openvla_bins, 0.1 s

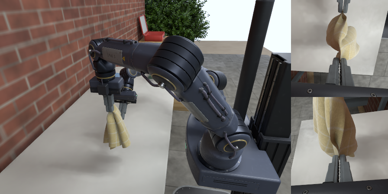R -110 90 864, -11 93 -35, -98 -4 20, 2. L -135 43 715, 2 89 46, 98 7 -19, 3. Base. Camera 1457, -3 -89 -46

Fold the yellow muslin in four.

127 128 127 125 128 128 8 128 127 127 128 128 128 8 128 128 128
